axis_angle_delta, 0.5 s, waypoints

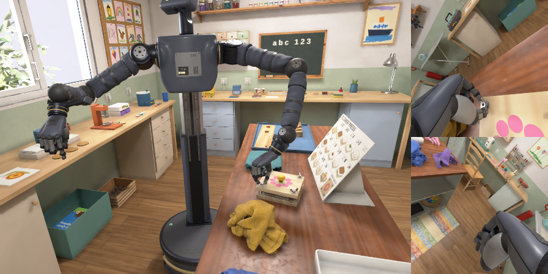R 577 -445 295, 0 -1 -100, 100 0 0, 0, tips 21 44 80, 17 48 125, 6 43 74, -10 40 66, -22 39 60. L 465 277 75, 19 0 -98, 6 100 1, 7, tips 16 -31 125, 15 -62 125, 6 -44 74, -10 -40 66, -21 -39 59. Base. Camera 1413 5 629, -94 4 -34, 6 100 -5

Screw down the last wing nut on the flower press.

right position: 0.0 -0.1 0.0; thumb: 0.0 0.0 0.0; index: 0.0 0.0 0.0; middle: 0.0 0.0 0.0; ring: 0.0 -0.1 0.1; little: 0.0 0.0 0.0
left position: 0.1 0.0 0.0; rotation: 0.00 0.09 -1.00 17.1; gripper: 0.5; thumb: -0.2 -0.2 -0.1; index: 0.0 0.0 0.1; middle: 0.0 0.0 0.0; ring: 0.0 0.0 -0.1; little: 0.0 0.0 0.0
base: 0.0 0.0 0.0
